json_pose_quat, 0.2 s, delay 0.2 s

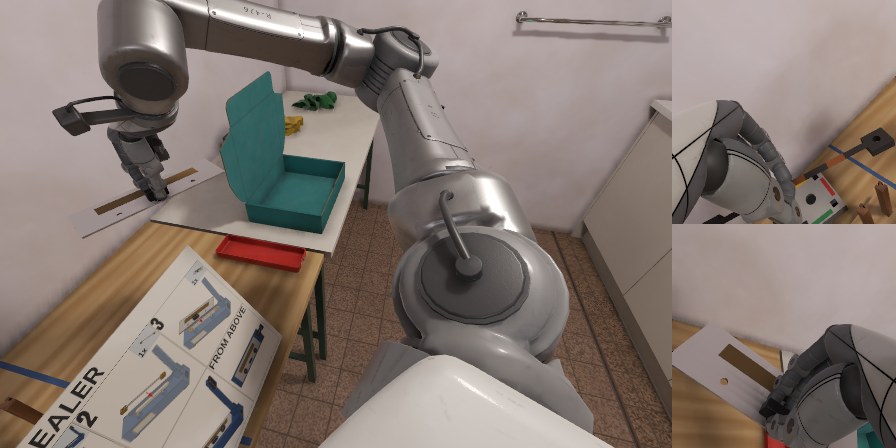R 572 -238 382, 0 1 -100, 100 -9 0, 7, tips 17 39 134, 25 62 135, 6 61 135, -11 47 60. L 561 192 355, 7 -15 -99, -100 -2 -7, 0, tips 19 -44 122, 20 -58 123, 7 -47 75, -11 -44 67. Base. Head -54 41. Camera 105 -76 666, 43 -61 -67, -81 -58 0
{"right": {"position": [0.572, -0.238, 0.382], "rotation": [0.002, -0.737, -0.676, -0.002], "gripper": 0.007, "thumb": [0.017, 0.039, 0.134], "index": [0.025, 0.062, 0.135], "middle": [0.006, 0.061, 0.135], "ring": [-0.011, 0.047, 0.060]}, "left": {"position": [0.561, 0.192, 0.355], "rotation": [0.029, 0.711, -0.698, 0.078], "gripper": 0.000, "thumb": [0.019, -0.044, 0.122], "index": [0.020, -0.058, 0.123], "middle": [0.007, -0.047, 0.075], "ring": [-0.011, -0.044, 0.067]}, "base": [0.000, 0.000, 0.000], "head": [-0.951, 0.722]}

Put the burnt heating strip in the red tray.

{"right": {"position": [0.571, -0.231, 0.384], "rotation": [-0.002, -0.737, -0.676, 0.001], "gripper": 0.000, "thumb": [0.018, 0.054, 0.129], "index": [0.024, 0.053, 0.132], "middle": [0.006, 0.053, 0.131]}, "left": {"position": [0.561, 0.199, 0.354], "rotation": [0.032, 0.711, -0.698, 0.082], "thumb": [0.018, -0.048, 0.120], "index": [0.020, -0.054, 0.122], "middle": [0.007, -0.047, 0.076]}, "base": [0.018, -0.031, -0.054]}
